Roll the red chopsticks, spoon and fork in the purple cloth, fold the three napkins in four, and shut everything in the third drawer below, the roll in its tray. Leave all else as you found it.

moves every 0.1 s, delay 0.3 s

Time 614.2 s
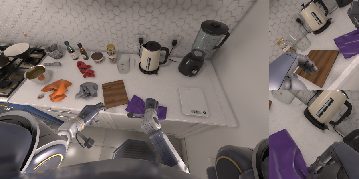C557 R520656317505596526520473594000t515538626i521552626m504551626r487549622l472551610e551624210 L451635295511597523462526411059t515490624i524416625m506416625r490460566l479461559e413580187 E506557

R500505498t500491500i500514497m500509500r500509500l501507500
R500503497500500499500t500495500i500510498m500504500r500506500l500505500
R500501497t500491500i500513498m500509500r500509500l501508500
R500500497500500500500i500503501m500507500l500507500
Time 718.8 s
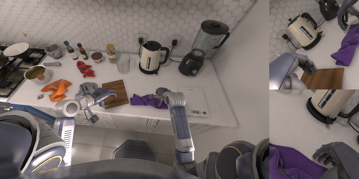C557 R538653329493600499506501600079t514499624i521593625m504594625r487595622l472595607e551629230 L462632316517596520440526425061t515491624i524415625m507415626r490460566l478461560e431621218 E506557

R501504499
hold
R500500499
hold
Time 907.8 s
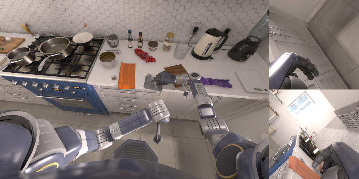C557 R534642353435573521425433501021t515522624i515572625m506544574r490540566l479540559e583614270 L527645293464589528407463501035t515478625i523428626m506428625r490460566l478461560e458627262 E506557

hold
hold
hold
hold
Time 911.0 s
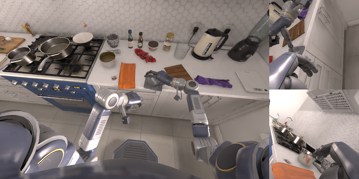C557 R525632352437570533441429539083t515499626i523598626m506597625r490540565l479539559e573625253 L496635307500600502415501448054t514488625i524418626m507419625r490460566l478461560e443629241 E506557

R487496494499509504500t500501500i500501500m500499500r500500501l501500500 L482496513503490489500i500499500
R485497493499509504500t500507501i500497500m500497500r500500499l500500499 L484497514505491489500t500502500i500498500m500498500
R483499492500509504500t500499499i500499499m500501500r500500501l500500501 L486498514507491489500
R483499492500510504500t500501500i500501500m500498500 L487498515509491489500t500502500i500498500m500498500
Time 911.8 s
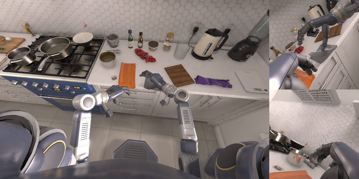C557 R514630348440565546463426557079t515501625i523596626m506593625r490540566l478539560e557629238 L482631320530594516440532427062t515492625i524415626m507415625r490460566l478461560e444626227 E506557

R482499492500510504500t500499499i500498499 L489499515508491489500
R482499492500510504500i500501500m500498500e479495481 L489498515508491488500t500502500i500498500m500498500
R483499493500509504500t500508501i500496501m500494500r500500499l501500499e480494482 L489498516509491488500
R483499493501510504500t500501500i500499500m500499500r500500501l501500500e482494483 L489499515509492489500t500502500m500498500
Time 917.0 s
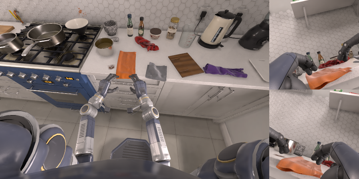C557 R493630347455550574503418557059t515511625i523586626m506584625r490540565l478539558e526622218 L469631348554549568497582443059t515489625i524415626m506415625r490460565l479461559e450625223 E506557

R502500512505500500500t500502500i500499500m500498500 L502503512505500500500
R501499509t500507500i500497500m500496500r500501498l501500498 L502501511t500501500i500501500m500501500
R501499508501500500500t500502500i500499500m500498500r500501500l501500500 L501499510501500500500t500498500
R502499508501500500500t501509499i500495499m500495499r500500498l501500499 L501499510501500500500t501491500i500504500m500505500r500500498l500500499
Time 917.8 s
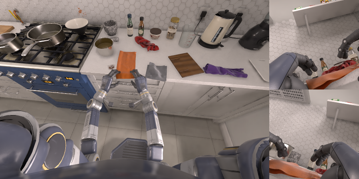C557 R495630358455539580503411545052t515515624i523582625m506581625r490540565l479539559e520622231 L470634361555539574497589455057t515488625i524416626m506416625r490460565l479461559e449629237 E506557

R501497502501500500500t500501500 L501496501501500500500t500499500i500503500m500503500r500500501l500500501
R501497500501500500500t500507499i500497499m500496499r500500499l500500499 L501495497501500500500t500494500i500503500l501500500
R501497498501500500500t500504500i500496500m500496500r500499500l500499500 L501494496t500489498i500507499m500505499r500500497l500500498
R500497498501500500500t500504500i500495501m500495501 L500495496501500500500t500498500i500502500m500501500r499500500l501500500
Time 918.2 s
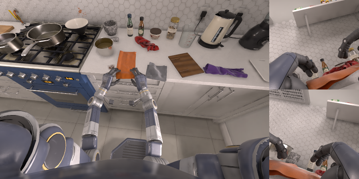C557 R495629361455538581502410544055t515512625i523582625m506582625r490541566l479539560e518622234 L470633364555537575498590457050t515484624i524419626m506420625r490460565l479461559e448629241 E506557

R500498498t500504500i500496501m500496501r500500501l500500501 L500496496t500494500i500504500m500504500r500500499l500500499
R501499498i500495500m500495500 L500495497t500502501m500503501r500500502l500500502
R501499498t500504500i500494500m500495500 L500495497t500500501i500504500m500504500l500500501
R501499498t500501500i500498500m500498500 L500496497t500499500i500502500m500501500r500500501
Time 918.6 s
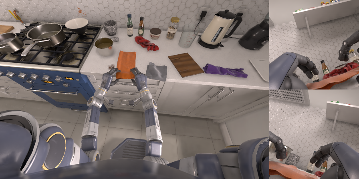C557 R494628361455537581502409542045t515517625i523578626m506577626r490540566l478538559e518621235 L470631363555536575498591458039t515478624i524424625m506423625r490460565l479461558e448629240 E506557

Rt500509499i500495499m500495499r500500498l501500498 L500496497t500490498i500505499m500504499r500500498l500500498
R501499498t500503499i500497499m500498499r500500499l501500499 Lt499500500i500501500m500502500r500500501l501500500
Rt500509498i500494499m500495498r500500498l500500498 L501498498t500503500r500500501
R500499499t500497501i500502501m500502501r500500501l500500501 Lr500500501l500500501
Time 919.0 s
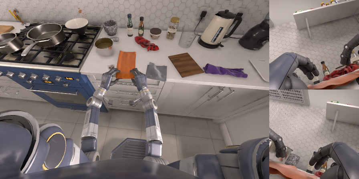C557 R495628361455537581502409542036t515521624i523572626m506572626r490540566l478539560e518621234 L470629362555536575497591458034t515477624i524428625m506427625r490460566l478461559e448629239 E506557

R500499499m500502501
Rt499494501
Rt500498500
hold
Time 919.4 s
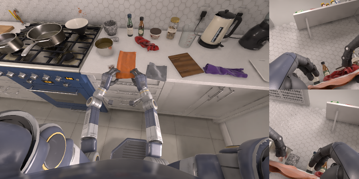C557 R495628361455537581502409542029t515525624i523569625m506570625r490540565l479539559e518622234 L470629362555536575498591458033t515477624i524429625m506429625r490460566l479461559e448629239 E506557

Rt500502500i500498500m500499500
Rt500504499i500497499 Lt500498500i500501500m500501500
Rt501511498i500494499m500495499r500500498l500500498 Lt500491498i500504499m500504499r500500498l501500499
R501500498t500501500i500499500m500499500r499500500l501500500 L500499498t500496500i500505500m500504500r500499500l501500500
R501499497t500505499i500497499m500497499r500500499l500500499 L500498497t500501500i500499500m500499500r500500501
R501499497t500510498i500494499m500495499r500500497l500500498 Lt500498500i500501500m500501500r500499500
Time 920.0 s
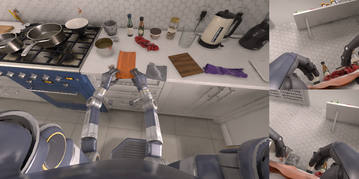C557 R495628361455537581502409542030t515525624i523569625m506570625r490540566l479539560e518621234 L470629362555536575498591458032t515477624i524430625m506430625r490460566l478461559e448629239 E506557

R500500497t501518495i499490498m500491497l501500497 L501499497t500499501i500503501m500503501r500500501
R500500497501500501500t500498502i500500501m500498501r500500502l500500501 L501499497t500498501r500501500
Rt499495503i501500502m500498502e504502499 L501498498t500498501i500505500m500504500r500501500
R501499498t499495503i501499501m500499502 L500498498t500496500i500507499m500506499
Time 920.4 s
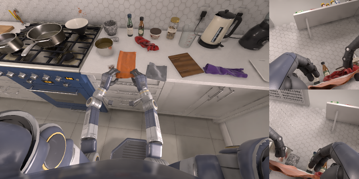C557 R495628360455537581502409542015t516534622i523563624m506565624r490540563l479539558e518622233 L470628361555536575498591458026t515473624i524432625m506432625r490459566l479461559e448629238 E506557

R501499498t500502501i500495500m500496500 L501499497t500495500i500507500m500506500
R500499497t500505500i500494500m500495500 Lt500495500i500505500m500505500r500499500
Rt500504499i500498499m500498499 L500499498t500495500i500504500m500505500
Rt501511496i499495498m500495498r500500498l501500499 L500499498t500495500
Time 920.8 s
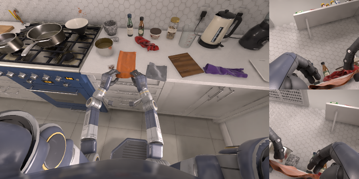C557 R495628359455536582503409542011t515534624i524560625m506560625r490540566l478539559e519622233 L470628360555536575498591458014t515469624i524440626m506439625r490460566l479461559e449629237 E506557

Rt500503499i500498499m500499499r500500499l501500500 Lt500493498i499505499m500503499r500500499
Rt501508498i499495499m500496499r500500498l500500499 Lt501486495i498509497m500507497r500500497l500500498
Rt501514495i498492498m499493497r500500497l500500497 Lt502481492i498511496m499509496
Rt502517493i498491497m499492496 Li498510496m499509496r500500497l501500497
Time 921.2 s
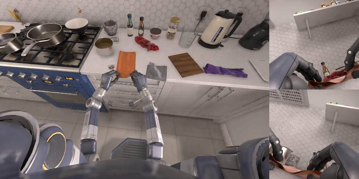C557 R495628359455536582503409542000t516541623i523555624m506556624r490540565l479539559e520622232 L470628360555536575498591458004t515463625i524444626m506444625r490460566l479461559e449629237 E506557

R501499498r500500497 L500499498r500500497
Rt502517493m500492497r500500497l501501498 Lt502482492r500500497l501499497
R500500498l501501498 Li498511496r500500497
Rr500500497l501501498 Lr500500497l500500498
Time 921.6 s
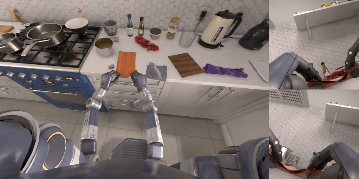C557 R495628359455536582503409542000t515541623i523555625m506556624r490540562l479539556e519622232 L470628360555536575498591458000t516460623i523446625m506447624r490460563l479461557e449629237 E506557

Ri498490497m499491496l500500498 L501500499l500500498
R501499499t502518493r500501498l500500498 Lr500499497l500500498
Ri498490496r500501498l500501498
Rt502519492 Ll500499499
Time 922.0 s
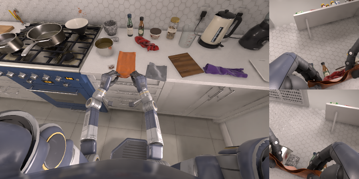C557 R494628359455536582503409542000t516541623i523555625m507555624r490540559l479540554e519622232 L470628360555536575498591458000t516461623i524447625m506447624r491460559l479460554e449629237 E506557

Ri498490496m499491496r499501499l500501499 Lr499499499l500499499
hold
Rr499501499 Lr499499499l500499499
Rr500502499 Lr500498499
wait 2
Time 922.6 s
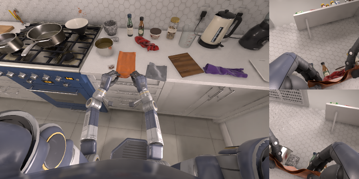C557 R495628359455536582503409542000t515540624i523554625m506555625r490542556l478541551e519622232 L470628360555536575498591458000t516461623i524447625m506447624r490457556l478458551e449629236 E506557

R500498498499500500500 L500498498499500500500
R500496497497500500500 L500496497498500501500
R501494495496499500500 L501493496496500501500
R501493494494499500500 L501491495494500500500
R501491493492500500500 L500489494493500500500
R501488493492500500500 L500488493492500501500
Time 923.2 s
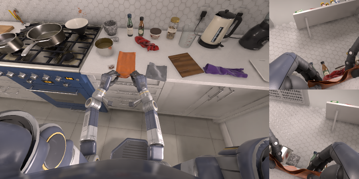C557 R494627358455538581503410544000t515540624i523554625m506555625r490543556l478541551e520622231 L470627359555539574497590456000t516461623i524447625m506447624r490457556l478458551e449628236 E506557

R501486492492500500500 L500487491491500501500
R502486490491501501500 L500487490491500501500
R503484488490501501500e589508527 L501486488490500501500
R503483487489500501500e584498538 L502486487489500500500t502481493
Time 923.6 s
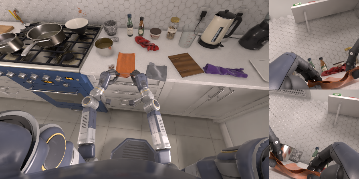C557 R495623355454547575502416554000t515540624i523554625m506555625r490543556l478541551e530625228 L470623357554547569496584446000t516461623i524447625m506447624r490457556l478458551e449628233 E506557

R502485485489500501500e562491536 L502486486489500500500
R503487485489501500500e541490528 L502487486490500501500
R502489488492500500500 L501489488492500501500t502481492m500508496
R501492492495500500500 L500493492494500500500i497511496
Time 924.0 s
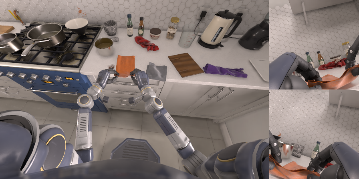C557 R495617350454558567504425566000t515540624i523554625m506555625r490543556l478541551e562629238 L470618352554558561496575434000t516460623i524447625m506447624r490457556l478458551e448627230 E506557

R501496496497500500500 L500497495m499509496
L500499498i497512495
Lt502480492
hold
